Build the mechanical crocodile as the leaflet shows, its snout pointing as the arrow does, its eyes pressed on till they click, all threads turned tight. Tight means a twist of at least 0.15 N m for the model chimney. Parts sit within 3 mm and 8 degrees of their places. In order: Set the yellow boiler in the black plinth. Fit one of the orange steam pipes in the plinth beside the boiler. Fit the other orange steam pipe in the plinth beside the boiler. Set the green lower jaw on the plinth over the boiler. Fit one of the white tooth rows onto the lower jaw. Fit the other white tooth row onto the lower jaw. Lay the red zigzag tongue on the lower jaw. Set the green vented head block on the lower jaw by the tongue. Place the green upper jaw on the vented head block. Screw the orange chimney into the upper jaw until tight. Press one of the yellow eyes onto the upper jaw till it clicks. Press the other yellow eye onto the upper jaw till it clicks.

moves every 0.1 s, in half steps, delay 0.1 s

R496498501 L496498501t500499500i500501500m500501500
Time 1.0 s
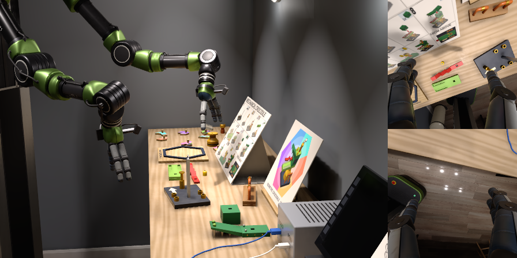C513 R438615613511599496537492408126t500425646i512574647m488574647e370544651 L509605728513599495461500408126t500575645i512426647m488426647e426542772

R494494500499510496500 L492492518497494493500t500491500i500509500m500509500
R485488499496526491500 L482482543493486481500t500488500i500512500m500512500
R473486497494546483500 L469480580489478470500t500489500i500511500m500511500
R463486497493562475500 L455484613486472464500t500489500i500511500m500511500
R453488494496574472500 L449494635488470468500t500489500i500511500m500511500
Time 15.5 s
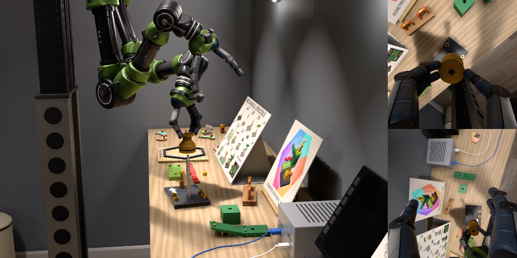C513 R512551627535592480410527466126t500425646i512574647m488574647e430566671 L488600669510599494431503427041t500529644i512471646m488471646e440554752

hold
hold
hold
L498498505
hold
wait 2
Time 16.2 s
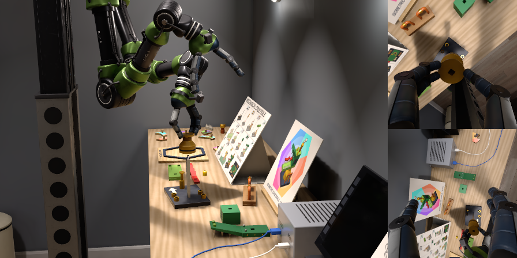C513 R512551627535592480410527466126t500425646i512574647m488574647e430566671 L488600669510599494431502427041t500529644i512471646m488471646e440554753

hold
L498500501
L500504500500502500500
L500508500
L500510500
L500510500
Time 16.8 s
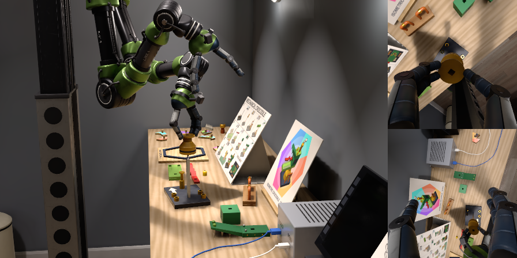C513 R512551627535592480410527466126t500425646i512574647m488574647e430566671 L488601669510599494431502428041t500529644i512471646m488471646e440554752

L498510501
L498510501
L497510503
L499510503t500483496i500516496
L499512503
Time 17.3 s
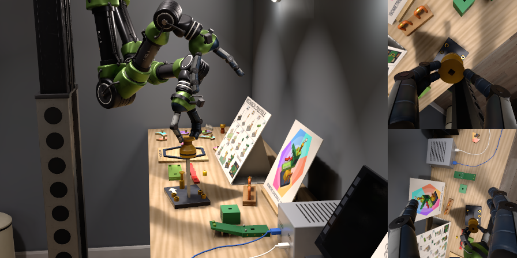C513 R512551627535592480410527466126t500425646i512574647m488574647e430566671 L488604669510599494431502428041t500529644i512471646m488471646e440554752

L498512501
L496512501
L496510501
L497510503
L497508503
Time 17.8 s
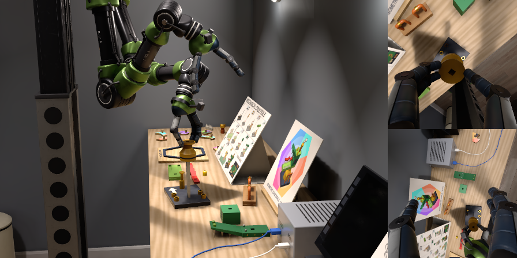C513 R512551627535592480410527466126t500425646i512574647m488574647e430566671 L488607669510599494431502428041t500530645i512472646m488471646e440554752

hold
hold
hold
L498498501
hold
L498502501
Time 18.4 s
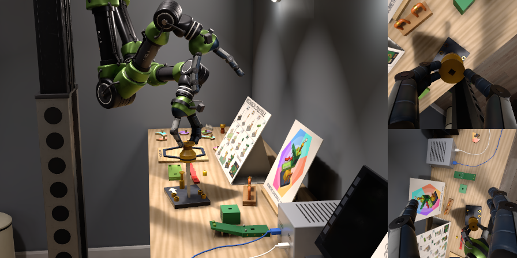C513 R512551627535592480410527466126t500425646i512574647m488574647e430566671 L488608669510599494431502428041t500530645i512472646m488471646e440554753

L498518501
L496538501
L497552503
L497558503
L499562503
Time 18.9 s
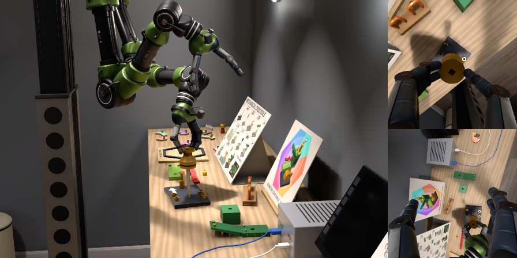C513 R512551627535592480410527466126t500425646i512574647m488574647e430566671 L488613669510599494431502428041t500530645i512472646m488471646e440554752

L498562501
L498562501
L498562501
L498564501
L498564501
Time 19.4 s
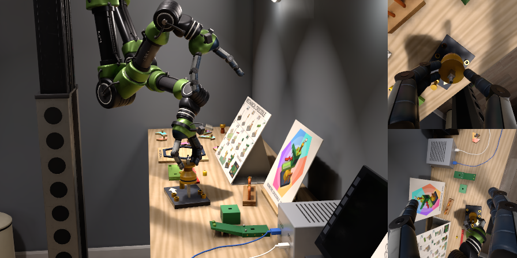C513 R512551627535592480410527466126t500425646i512574647m488574647e430566671 L488628669510599494431502428041t500530645i512472646m488471646e442553751

L498560501
L496554501
L496542501
L498528501
hold
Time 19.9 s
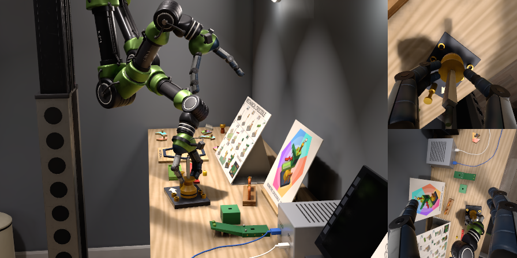C513 R512551627535592480410527466126t500425646i512574647m488574647e430566671 L488639669510599494431502428041t500530645i512472646m488471646e445549747

L498506501
hold
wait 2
L498498501
hold
hold
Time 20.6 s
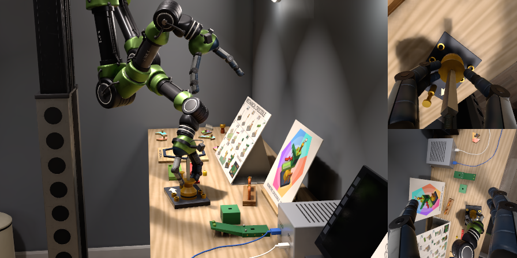C513 R512551627535592480410527466126t500425646i512574647m488574647e430566671 L488641669510599494431502428041t500530645i512472646m488471646e445548746

hold
Lt500485497i500513497m500514497
L498500501t500494499i500506499m500506499
Lt500501500i500499500m500499500
Lt500502500i500498500m500498500
Lt500503500i500497500m500497500
Lt500504500i500497500m500497500
Lt500509500i500491500m500491500
hold
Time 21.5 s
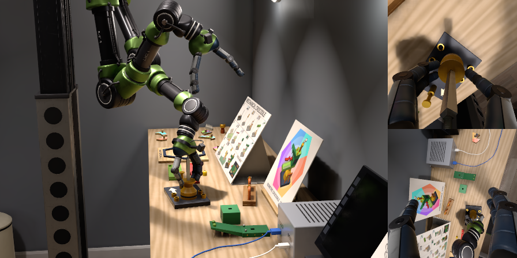C513 R512551627535592480410527466126t500425646i512574647m488574647e430566671 L488641669510599494431502428048t500533645i512468646m488467646e445548746

Lm500494500
Lm500498500
hold
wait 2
L497486503
L497470503
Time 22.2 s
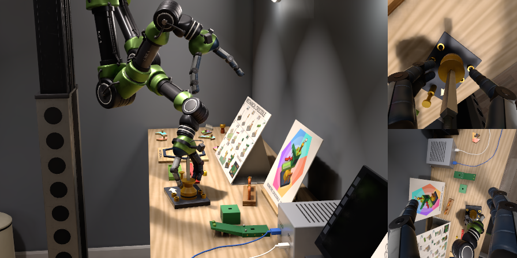C513 R512551627535592480410527466126t500425646i512574647m488574647e430566671 L488641669510599494431502428063t500541645i512460646m488460646e445549746

L497448503
L497428503
L498410501
L498400501
L498396501501500502500
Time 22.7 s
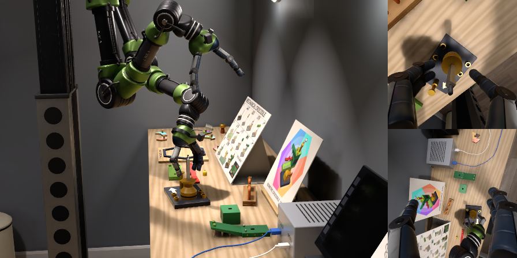C513 R512551627535592480410527466126t500425646i512574647m488574647e430566671 L488630669510599494431502428063t500541645i512460646m488460646e442552751

L497398503
L499410503
L499428503
L498454501
L496476501
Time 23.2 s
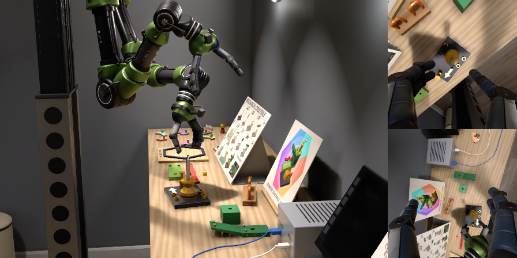C513 R512551627535592480410527466126t500425646i512574647m488574647e430566671 L488611669509599494431502428063t500541645i512460646m488460646e440554752

hold
hold
hold
L509480529497486497500
L520462559492470495500
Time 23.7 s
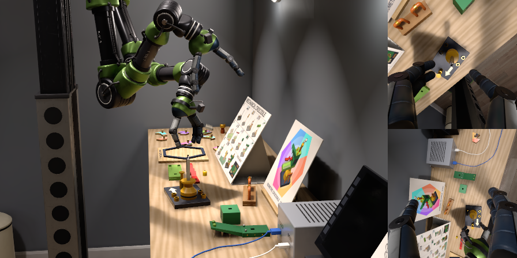C513 R512551627535592480410527466126t500425646i512574647m488574647e430566671 L488608669509599494431502428063t500541645i512460646m488460646e440554752

L534448594486452492500
L541442619484442491500
L543442636481440490500
L543442642479440491500
L540446645478442493500
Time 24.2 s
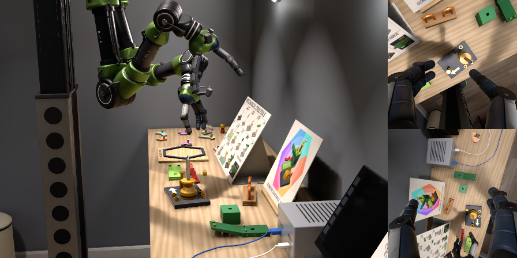C513 R512551627535592480410527466126t500425646i512574647m488574647e430566671 L496598687516598489456497410063t500541645i512460646m488460646e433561768

L537446647480442493500
L531448649481444494500
L527448650483444496500
L522450652487446499500
L517452652489446500500
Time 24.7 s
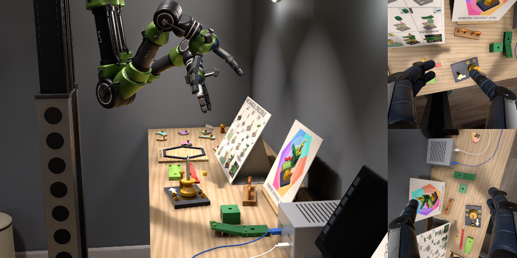C513 R512551627535592480410527466126t500425646i512574647m488574647e430566671 L504587717526595483495483402063t500541645i512460646m488460646e420566784

L513452651492448501500
L507454654494448502500
L503454653497448503500
L496456653500448504500
L492454653501448504500
